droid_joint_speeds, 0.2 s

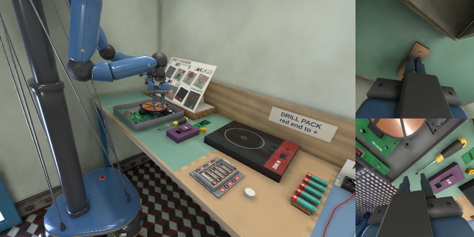R joints 17 -21 124 0 -103 -77, 292 -281 971, 0 0 -100, 86 -50 0, 31. L joints -4 20 62 0 -82 -65, 548 184 878, 0 1 -100, -94 -35 -1, 8. Torso joints 845. Base. Camera -184 -947 1295, 61 66 -43, 75 -65 7

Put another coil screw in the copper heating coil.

[0.00, 0.00, 0.00, 0.00, 0.00, 0.00, 0.67, 0.00, 0.00, 0.03, 0.00, -0.02, 0.00, 1.00, 0.000, 0.000, 0.000, 0.00]
